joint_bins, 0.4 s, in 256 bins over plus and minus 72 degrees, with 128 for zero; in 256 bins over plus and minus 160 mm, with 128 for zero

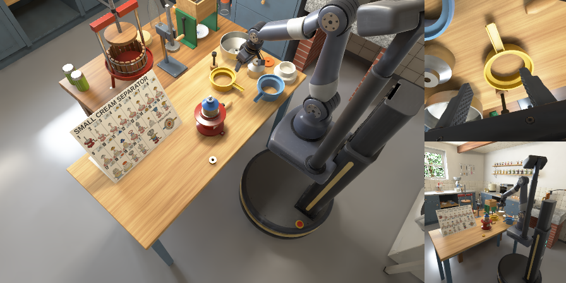R joints 2 17 106 -1 41 3, 464 -19 188, 27 -2 -96, 8 100 0, 68. Torso joints 481. Base. Camera -66 838 1155, 33 -40 -86, -76 -65 1

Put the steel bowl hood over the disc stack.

151 144 113 133 142 99 158 128 128 128 128
